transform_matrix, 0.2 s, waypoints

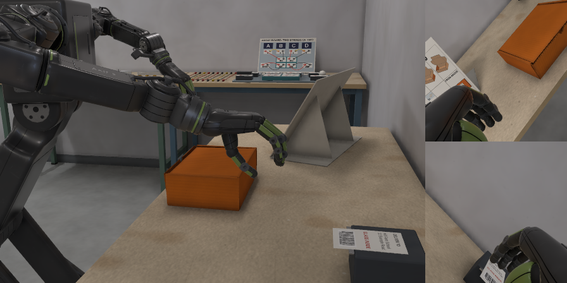R 513 -431 183, 47 -6 -88, 88 3 47, 35, tips 15 22 124, 21 72 125, 4 72 125, -13 73 121, -27 75 109. L 320 276 177, 1 0 -100, -82 57 -1, 36, tips 15 -21 125, 21 -73 125, 4 -73 125, -13 -73 122, -28 -75 109. Base. Camera 401 -1214 434, 2 97 -25, 100 -3 -2
right matrix: 0.003 0.883 0.470 0.513 0.998 0.028 -0.059 -0.431 -0.065 0.469 -0.881 0.183; gripper: 0.035; thumb: 0.015 0.022 0.124; index: 0.021 0.072 0.125; middle: 0.004 0.072 0.125; ring: -0.013 0.073 0.121; little: -0.027 0.075 0.109
left matrix: -0.566 -0.824 0.010 0.320 -0.825 0.566 0.000 0.276 -0.006 -0.008 -1.000 0.177; gripper: 0.036; thumb: 0.015 -0.021 0.125; index: 0.021 -0.073 0.125; middle: 0.004 -0.073 0.125; ring: -0.013 -0.073 0.122; little: -0.028 -0.075 0.109
base: 0.000 0.000 0.000

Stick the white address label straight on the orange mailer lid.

right matrix: 0.131 0.820 0.557 0.554 0.991 -0.085 -0.107 -0.462 -0.041 0.566 -0.824 0.176; gripper: 0.036; thumb: 0.015 0.021 0.124
left matrix: -0.566 -0.824 0.009 0.320 -0.824 0.566 0.000 0.276 -0.006 -0.007 -1.000 0.177; index: 0.021 -0.072 0.126
